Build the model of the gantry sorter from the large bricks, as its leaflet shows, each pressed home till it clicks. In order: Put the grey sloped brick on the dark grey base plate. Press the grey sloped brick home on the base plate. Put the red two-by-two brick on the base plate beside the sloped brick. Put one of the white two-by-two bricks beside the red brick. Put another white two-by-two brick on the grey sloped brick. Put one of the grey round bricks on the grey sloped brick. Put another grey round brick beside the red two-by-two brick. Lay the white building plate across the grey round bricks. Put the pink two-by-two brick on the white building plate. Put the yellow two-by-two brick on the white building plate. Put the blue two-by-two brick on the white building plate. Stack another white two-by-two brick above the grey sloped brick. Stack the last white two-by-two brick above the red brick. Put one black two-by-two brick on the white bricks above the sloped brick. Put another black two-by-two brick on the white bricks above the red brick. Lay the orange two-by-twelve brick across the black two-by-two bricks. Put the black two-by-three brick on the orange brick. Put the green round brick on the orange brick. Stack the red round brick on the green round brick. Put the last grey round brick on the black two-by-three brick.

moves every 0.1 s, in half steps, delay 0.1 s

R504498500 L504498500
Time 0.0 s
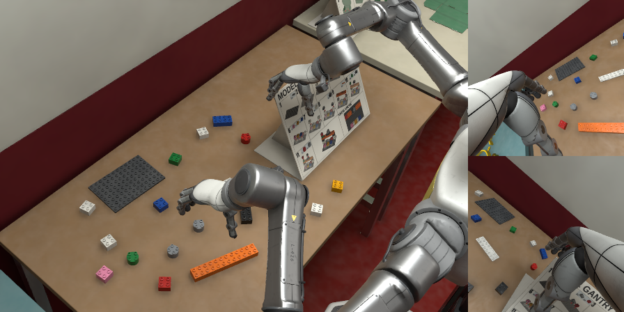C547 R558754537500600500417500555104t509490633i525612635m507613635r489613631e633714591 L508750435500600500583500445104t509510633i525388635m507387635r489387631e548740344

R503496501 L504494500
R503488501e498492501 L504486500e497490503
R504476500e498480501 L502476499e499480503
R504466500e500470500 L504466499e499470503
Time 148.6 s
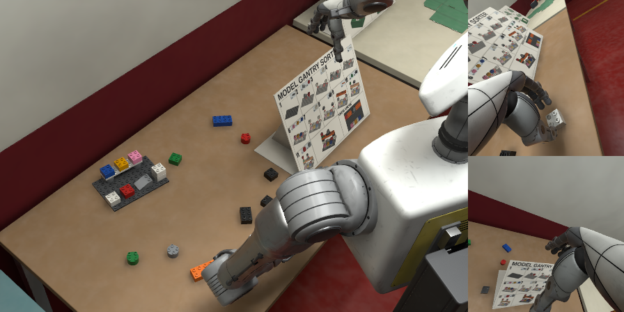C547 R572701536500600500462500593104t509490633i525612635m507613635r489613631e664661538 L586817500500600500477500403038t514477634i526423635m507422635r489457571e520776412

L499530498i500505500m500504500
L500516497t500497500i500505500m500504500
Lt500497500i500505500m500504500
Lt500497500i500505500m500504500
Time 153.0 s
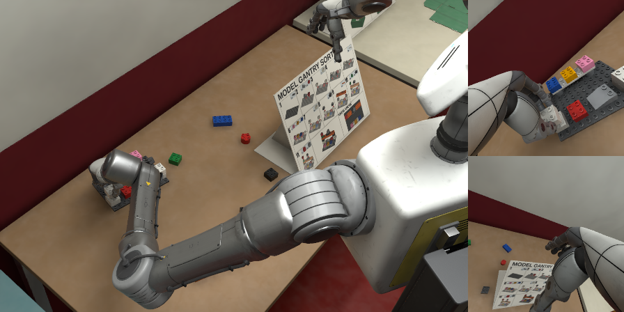C547 R572701536500600500462500593104t509490633i525612635m507613635r489613631e664661538 L436810500501600501566500425025t515471634i527431635m507429635r489454560e476748395

Lt505460482
Lt505460482
Lt505460482
Lt505460482
L504496499t505460482
L506496501t505460482
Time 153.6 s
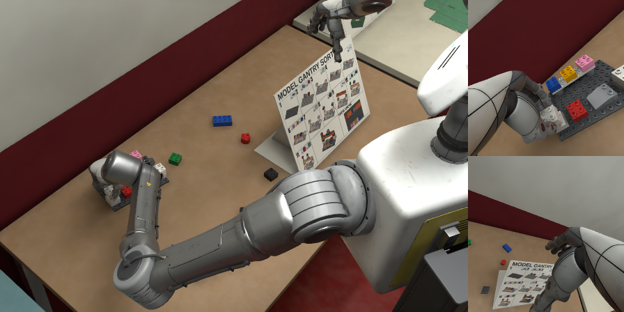C547 R571701536500600500462500593104t509490633i525612635m507613635r489613631e664661538 L436810500500600501566501425025t515471634i527431635m507429635r489454560e476748395

Lt505460482
Lt505460482
Lt505460482
Lt505460482
L502502499500496500500t505460482
L500512497500494500500t505460482
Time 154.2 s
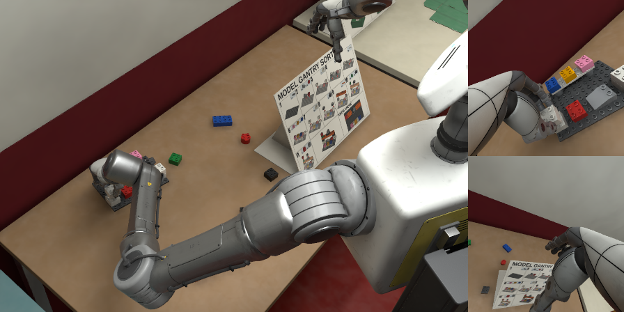C547 R572701536500600500462500593104t509490633i525612635m507613635r489613631e664661538 L436810500500600501566501425025t515471634i527431635m507429635r489454560e476749395

L502518499500494500500t505460482
L502512499t505460482
L500506497t505460482
L499502496t505460482
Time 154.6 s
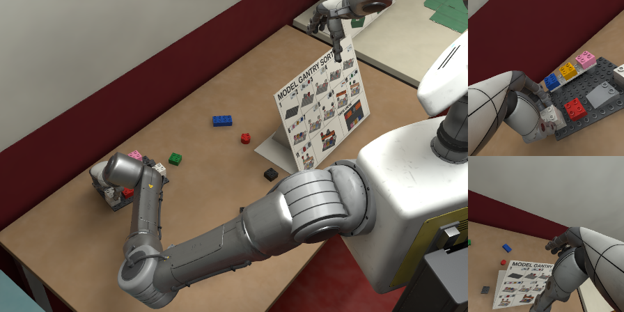C547 R572701536500600500462500593104t509490633i525612635m507613635r489613631e664661538 L436814500500600501569501427025t515471634i527431635m507429635r489454560e478751396

Lt505460482
L505500497t505460482
L507500500t505460482
L508500504t505460482
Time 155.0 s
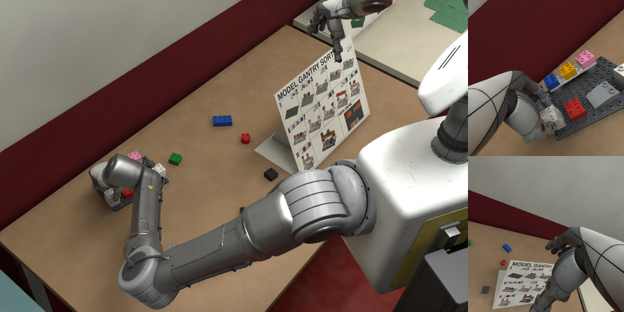C547 R572701536500600500462500593104t509490633i525612635m507613635r489613631e664661538 L436814500500600501569501427025t515471634i527431635m507429635r489454560e478751396

L503500505t505460482
L500500503t505459482
Lt505459482
L500502497t505459482
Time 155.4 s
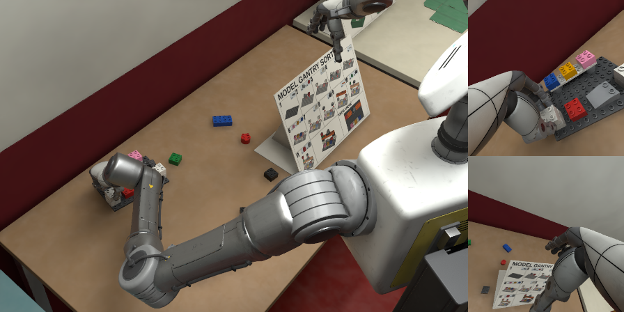C547 R572701536500600500462500593104t509490633i525612635m507613635r489613631e664661538 L436814500500600501569501427025t515471634i527431635m507429635r489454560e478751397

L502506496t505459482
L503510498t505459482
L503514498t505459482
L503518498t506459482i495523491
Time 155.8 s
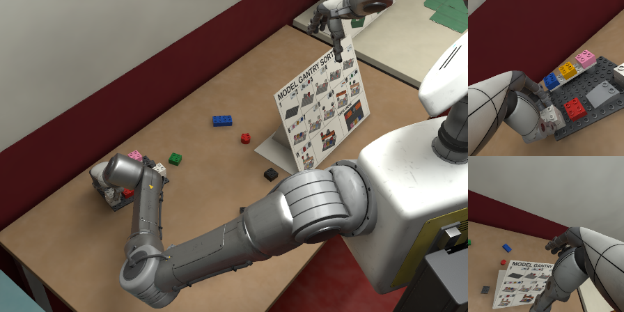C547 R572701536500600500462500593104t509490633i525612635m507613635r489613631e664661539 L436815500500600501569501427025t515471634i527431635m507429635r489454560e479751397

L505516497t506459482
Lt506459482
Lt505460482
Lt505460482i498523491
Lt505459482
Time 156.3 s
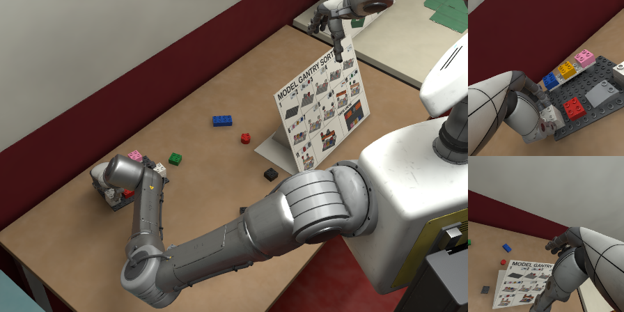C547 R572701536500600500462500593104t509490633i525612635m507613635r489613631e664661539 L436815500500600502568501427025t515471634i526431635m507429635r489454560e479751397

L502510496t502478493i499512496m499510496
L502502496t500500501i499500500m500501500
L502498496t500501500i499500500m500499500
L502498496500498500500i499499500
L504496495t500500499m500499500
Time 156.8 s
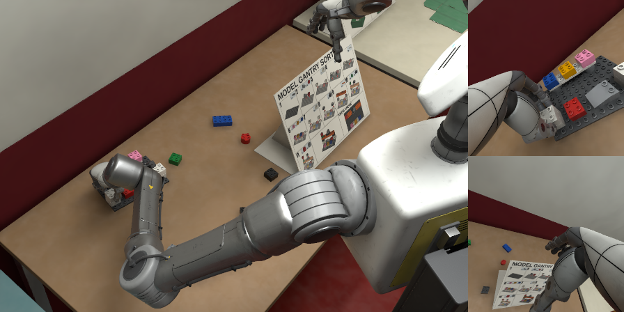C547 R571701536500600500462500593104t509490633i525612635m507613635r489613631e664661538 L436815500500600501569501427029t515474634i525429636m507428635r489454560e479751397

Li499499500
L503490498t499504500i499495500m500496500r500500501
L503484500t499507500i500491500m500491500r500502505
L510474500i501492500r500503507
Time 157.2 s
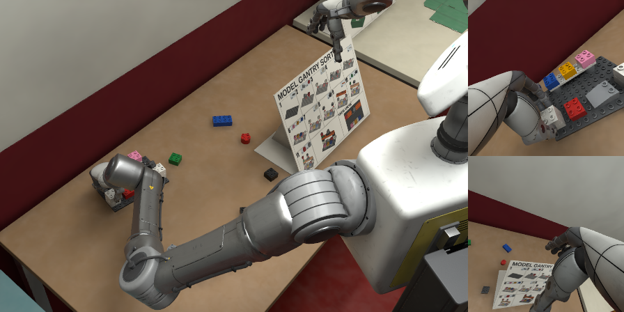C547 R572701536500600500462500593104t509490633i525612635m507613635r489613631e664661538 L436813500500600501569501428038t514478634i524423636m507423635r489455562e478751396

L523462501t500503500m500496500r500502507e490488497
L549460499500498500500i501499500r500500505
L579466500t500499501r500500503
L600474502500496500500r500500502
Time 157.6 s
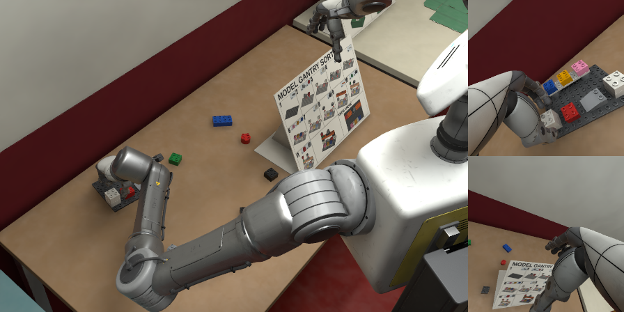C547 R571701536500600500462500593104t509490633i525612635m507613635r489613631e664661538 L446806500500600502570501428046t514480634i525419636m507418635r489456570e479751393

L608480504t500499500
L608488504497496500500e528528512
L610492505
L607494505499498498500
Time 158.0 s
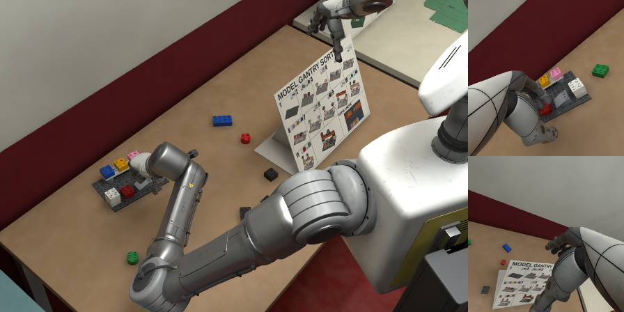C547 R572701536500600500462500593104t509490633i525612635m507613635r489613631e664661538 L468803501500600501572501430044t514479634i525419636m507418635r489457571e486758394

L608496504499496498500
L610496502
L610498502498498501500e545532529
L608500504498496501500e545530532
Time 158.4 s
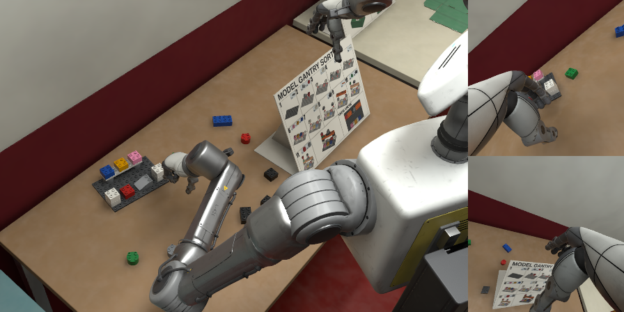C547 R572701536500600500462500593104t509490633i525612635m507613635r489613631e664661539 L488802502500600501573501432045t514479634i525419636m507418635r489457571e493764396

L608500504499496498500
L608502504499496498500
L607504505
L607504502497498500500e558526537
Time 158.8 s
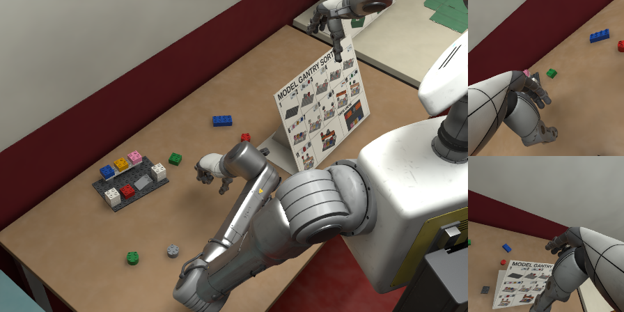C547 R572701536500600500462500593104t509490633i525612635m507613635r489613631e664661539 L514803503500600501576501434045t514479634i525419636m507418635r489457571e508773403

L607506502497496500500e558522537
L606510503500496500500e563520533
L606514503e568518530
L594520501499498498500e562516525
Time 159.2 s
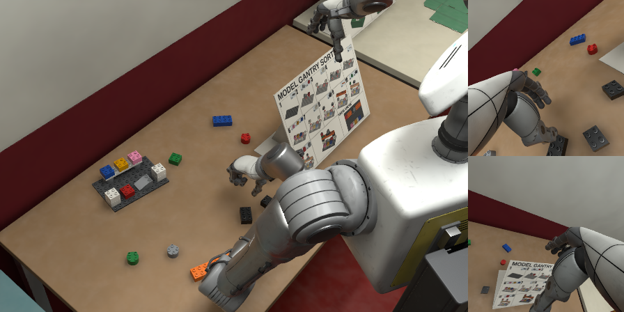C547 R572701536500600500462500593104t509490633i525612635m507613635r489613631e664661539 L537805504499600500577501436045t514479634i525419636m507418635r489457571e522777410

L576526500499498498500e551512520
L550528498500498500500e534506510
L524524500
L509516499
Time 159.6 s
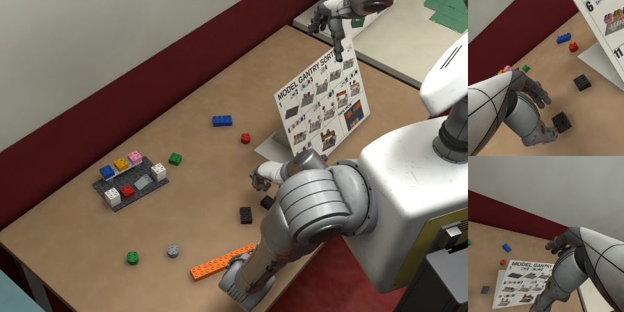C547 R572701536500600500462500593104t509490633i525612635m507613635r489613631e664661539 L550811504499600500578501438045t514479634i525419636m507418635r489457571e530779412

hold
hold
hold
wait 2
L498500497
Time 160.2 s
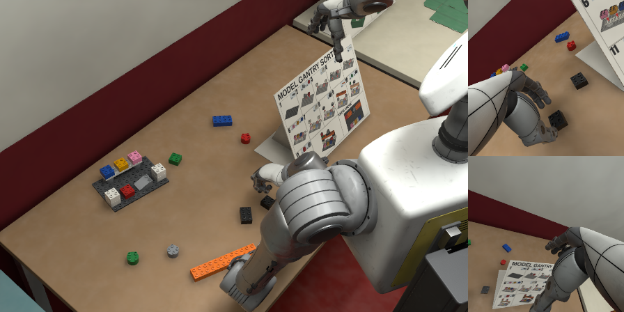C547 R572701536500600500462500593104t509490633i525612635m507613635r489613631e664661539 L550812504500600500578500438045t514479634i525419636m507418635r489457571e530779411

hold
hold
L499498498
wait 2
L500520497t500497500i500504500m500503500
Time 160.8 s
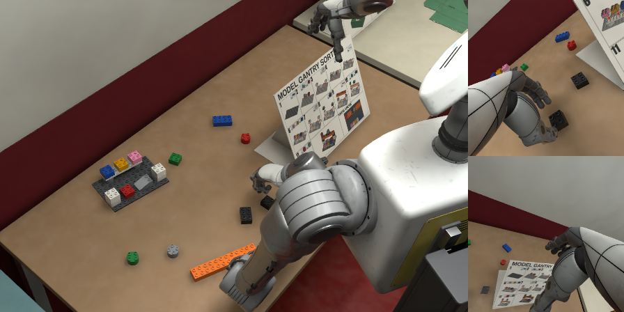C547 R572701536500600500462500593104t509490633i525612635m507613635r489613631e664661539 L549812504500600500578500438045t514479634i525419636m507418635r489457571e530779411

L500540500500498500500t501496500i500506500m500505500
L500542500t501496500i500506500m500505500
L500530497t501496500i500506500m500505500
L502516496i500506500m500505500
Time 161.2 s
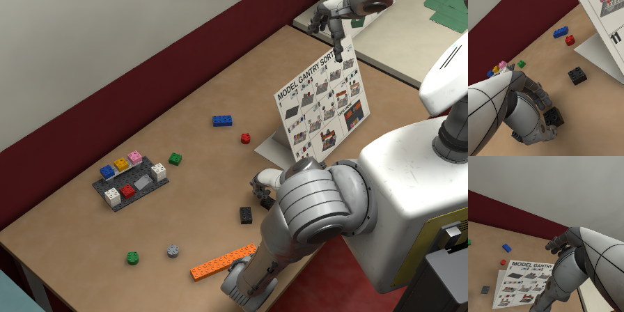C547 R572701536500600500462500593104t509490633i525612635m507613635r489613631e664661539 L549820505500600500579500438035t514475634i525425636m507424635r489457571e531780410

L500504497t500497500i500506500m500505500
Lt501497500i500501499m500505500
Lt500501500m500505500
Lt501485497i499509498m499506498r500500499
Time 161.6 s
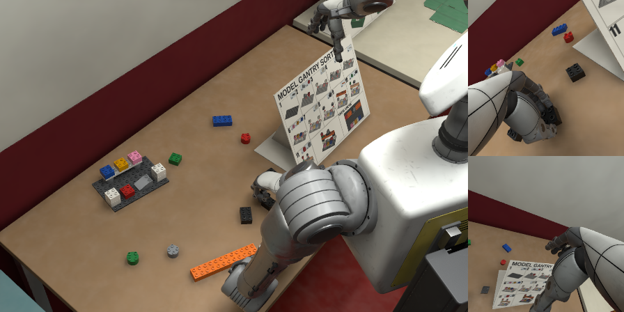C547 R572701536500600500462500593104t509490633i525612635m507613635r489613631e664661539 L549821504500600500579500438029t514474634i526429635m507429636r489457571e531780410

Lt503469490i498517496m499513494r500500497
Lt505457481i497522492m499519490
Lt505458482m499518491r500500497
Lt505458482i497523491m499520491r500500497
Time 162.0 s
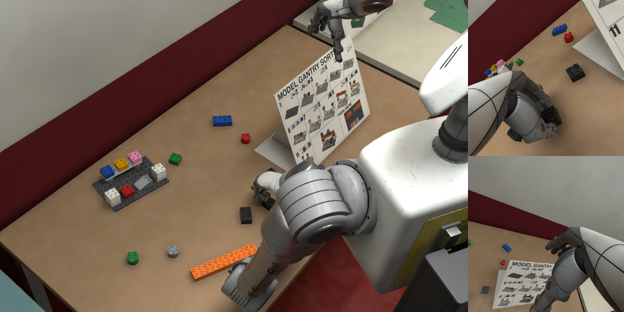C547 R572701536500600500462500593104t509490633i525612635m507613635r489613631e664661539 L549821505500600500579500438025t515472634i526431635m507430635r489457568e531780410

Lt505458482r500500497
L499496498t505458482r500500497
L497474500t505457481r500499497e493498510
L493448500t505457481r500499497e487496517
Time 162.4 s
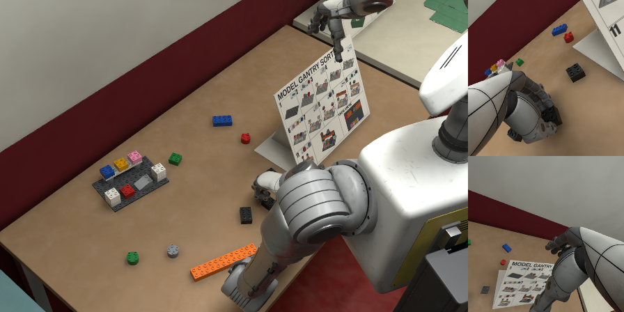C547 R572701536500600500462500593104t509490633i525612635m507613635r489613631e664661538 L549820504500600500579500438025t515472634i528432635m509430635r489456564e530779410

L474426504500502500500t505457481e478492521
L449416512t506457481r500499498e466486524
L427428518500504500500t506457481
L409446521500506500500t506457481i494522491r500498499
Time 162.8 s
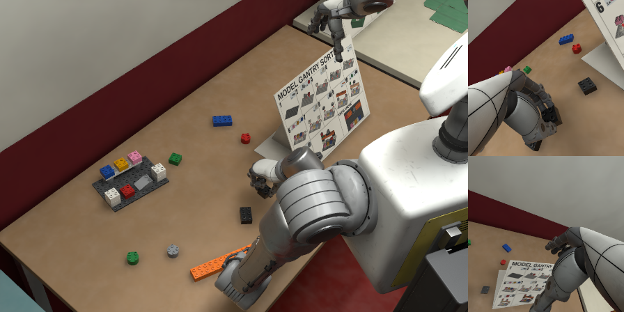C547 R572701536500600500462500593104t509490633i525612635m507613635r489613631e664661539 L542805507500600501578500437025t515472634i528432635m509430635r489455561e523777414

L399462523500506500500t506457481
L395474526500506500500t506457481e433474509
L395482526501506502500t506458481e431470507
L394486524501506502500t506458481e436468504
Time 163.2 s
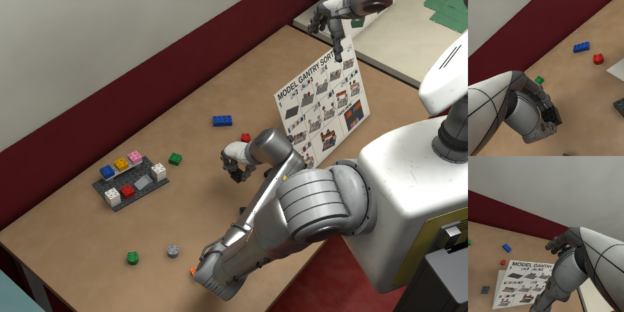C547 R572701536500600500462500593104t509490633i525612635m507613635r489613631e664661538 L522798512500600500575500434025t515472634i526432635m509430635r489453560e513773415

L393490525501506502500t506458481i496523491e441468503
L394496524502506499500t506458482e445468502
L395498526502506499500t506458482e448466503
L395502526503504500500t507458481e453466507
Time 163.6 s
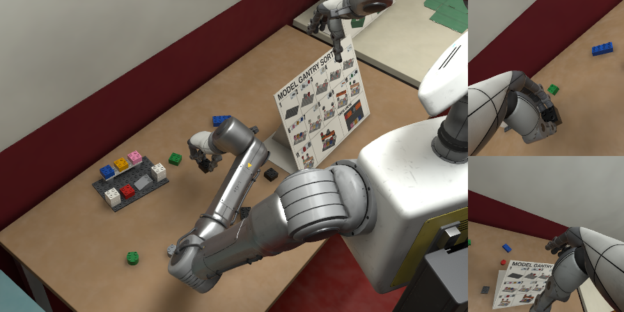C547 R572701536500600500462500593104t509490633i525612635m507613635r489613631e664661538 L499796517500600500572499430025t515472634i527432635m509430635r489453560e499766415

L394508524503504500500t507458481
L397514525501506502500t507458481
L415524519501506502500t507458482
L436528514t507458482
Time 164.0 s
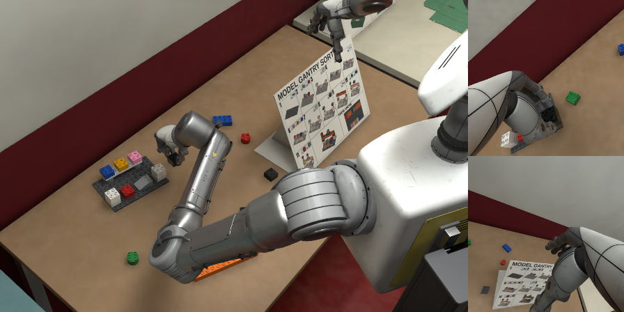C547 R572701536500600500462500593104t509490633i525612635m507613635r489613631e664661538 L476799523501600500569499427025t515472634i527432635m509430635r489453560e490759417

L466528507t507458482
L487522502t507458482
L500514497t507458482
L503504498t507458482
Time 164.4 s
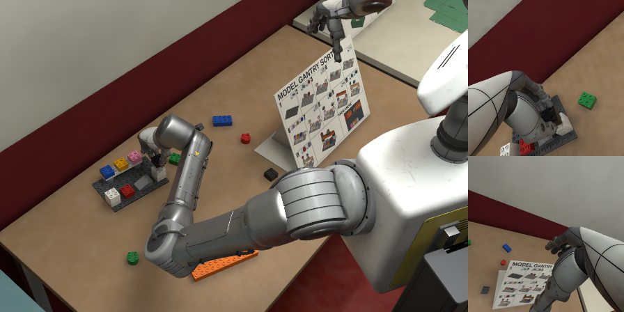C547 R572701536500600500462500593104t509490633i525612635m507613635r489613631e664661538 L466804526501600500568499426025t515472634i527432635m509430635r489453560e488757418

Lt507458482
Lt507458482
Lt508458481
hold
L504498499502502499500
L506498498
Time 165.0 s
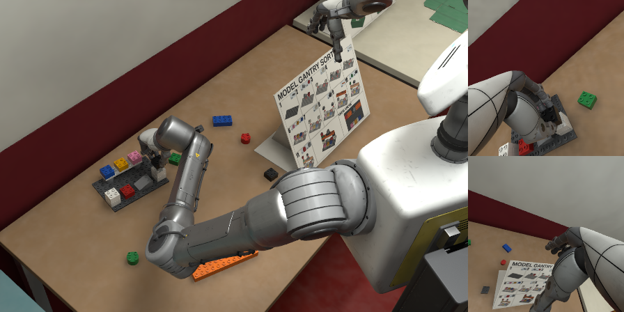C547 R572701536500600500462500593104t509490633i525612635m507613635r489613631e664661538 L466805526500600501568500426025t515472634i527432635m509430635r489453560e489758418

hold
hold
hold
L500508500500494500500
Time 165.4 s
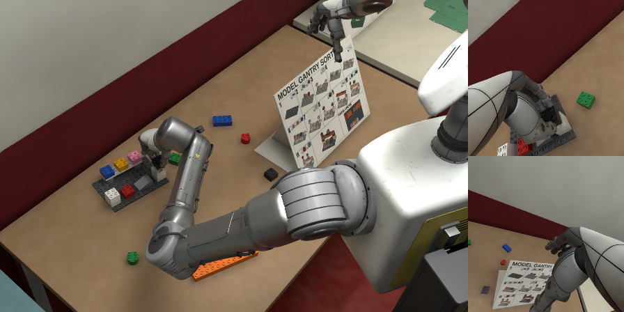C547 R572701536500600500462500593104t509490633i525612635m507613635r489613631e664661538 L467805526501600501567500426025t515472634i527432635m509430635r489453560e489758417

L499516498500490500500
L500516497
L500510497
L503504498
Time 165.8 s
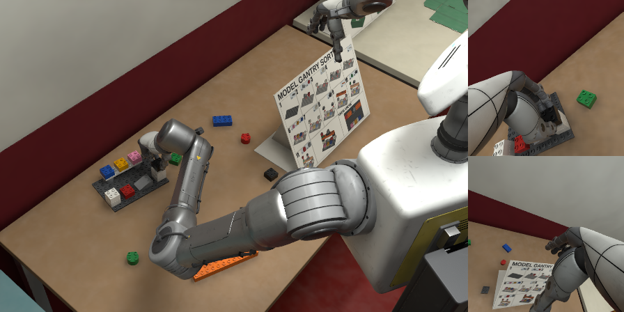C547 R572701536500600500462500593104t509490633i525612635m507613635r489613631e664661538 L466809526501600501570500429025t515472634i527432635m509430635r489453560e491759418

L506500498
L504500499
L500500503
L497500500
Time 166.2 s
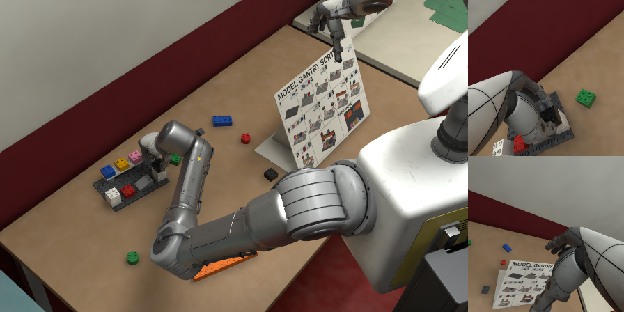C547 R572701536500600500462500593104t509490633i525612635m507613635r489613631e664661538 L466809526501600501570500429025t515472634i527432635m509430635r489453560e491759418

L498500497
L500500493
L501500492i495524490
L502502496
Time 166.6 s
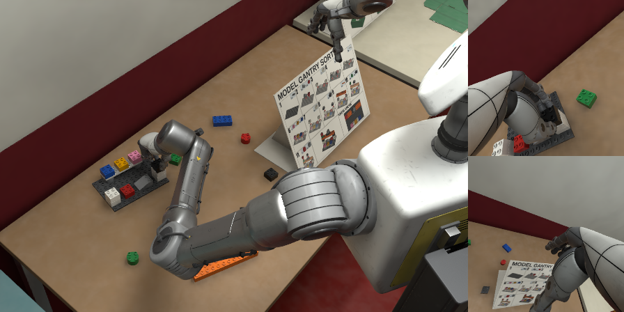C547 R572701536500600500462500593104t509490633i525612635m507613635r489613631e664661538 L466809526501600501570500429025t515472634i527432635m509430635r489453560e491759418

L503504500
L503506500
L502512499
L502516499
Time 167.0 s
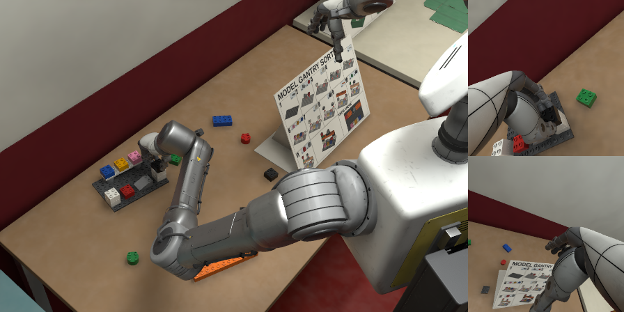C547 R572701536500600500462500593104t509490633i525612635m507613635r489613631e664661539 L466809526501600501570500429025t515472634i526432635m509430635r489453560e491760418

L503518498
hold
L503514498
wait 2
L503506498t505477493i498512496m498510496
L503500498t500499500i500501500m500501500
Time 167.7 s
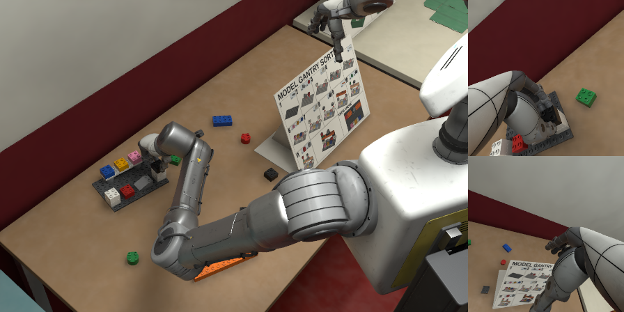C547 R572701536500600500462500593104t509490633i525612635m507613635r489613631e664661539 L466810526501600501570500429025t515472634i526432635m508430635r489453560e491760418

L503498498t500501500i500499500m501500500e495496503
L503496498m501500500
Lt500499500i500499500m500499500
L503494498t500500499i500499500
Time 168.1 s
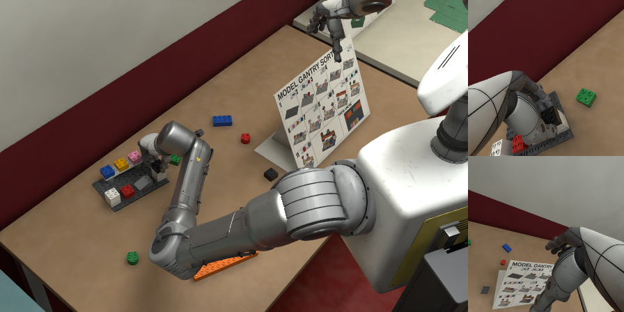C547 R571701536500600500462500593104t509490633i525612635m507613635r489613631e664661538 L466810526501600501570500429030t514475634i526430635m509429635r489453560e491759418

L503488498t500503499i500495499m500495499
L503480498t499506499i499491499m499491499r500502505
L514468500502500499500t499506500i499490500m498491500r500503507
L530460501503500498500t500502501i500494501r500503507
